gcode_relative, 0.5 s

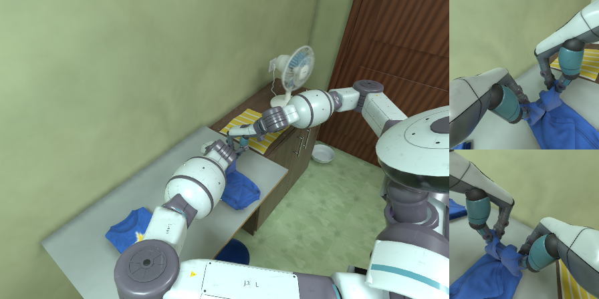R 694 -204 161, 12 17 -98, 99 -2 12, 1, tips 21 43 154, 29 63 155, 5 65 155. L 719 -103 161, 3 -20 -98, -89 44 -11, 0, tips 22 -43 154, 30 -63 155, 6 -63 155. Camera 267 518 970, 40 -61 -69, -84 -54 0

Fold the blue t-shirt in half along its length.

T1 G91 G1 X-38.1 Y9.1 Z-21.4 A-0.3 B-0.4 C0.4 S0.0
T2 G91 G1 X-38.1 Y8.6 Z-22.0 A0.0 B-0.9 C-0.8 S0.0
T2 M100 (thumb) -0.4 0.1 0.0
T2 M100 (index) -0.1 0.1 0.1
